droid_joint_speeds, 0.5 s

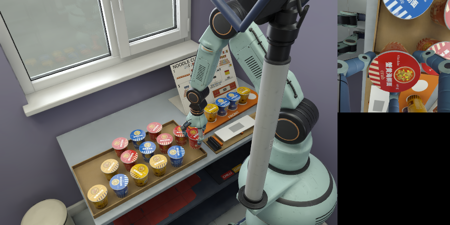R joints -15 36 128 -6 12 38, 361 100 114, 1 0 -100, 95 -30 1, 69, tips 0 -42 146, 38 22 146, -36 21 146. Torso joints 322. Base. Camera -333 659 1014, 65 -39 -65, -55 -84 -4

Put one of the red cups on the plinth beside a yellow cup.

[0.61, -0.17, -0.10, 0.20, 0.27, -0.73, 0.62, 0.000, 0.000, 0.000, 0.000, 0.000, 0.000, 0.000, 0.000, 0.000, 0.000, 0.000, 0.000, 0.000]
